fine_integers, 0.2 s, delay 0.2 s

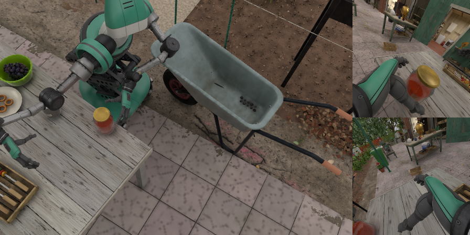R 226 -759 936, 56 59 -58, 72 -69 0, 96, tips 15 -25 115, 21 119 116, 4 119 117, -13 120 114, -28 115 94. L 350 -384 831, -43 -77 -47, -87 49 -1, 96, tips 15 25 115, 21 -119 116, 4 -120 117, -13 -120 114, -28 -116 93. Camera 987 -935 2331, -20 42 -89, 86 51 5
22590,-75906,93635,-23083,-9886,-11855,9600,1507,-2494,11537,2080,11890,11608,375,11934,11726,-1275,11953,11390,-2807,11491,9431,35027,-38376,83109,10721,-18370,6514,9600,1503,2495,11534,2088,-11883,11621,393,-11960,11680,-1263,-11976,11360,-2796,-11639,9295

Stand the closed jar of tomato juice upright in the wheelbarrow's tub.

22593,-75911,93582,-23079,-9884,-11849,9600,1499,-2509,11527,2073,11910,11608,382,11870,11801,-1284,11947,11385,-2810,11554,9312,33127,-41840,80941,10750,-18360,6526,9600,1495,2512,11523,2087,-11938,11603,439,-11957,11705,-1266,-11973,11365,-2792,-11711,9206
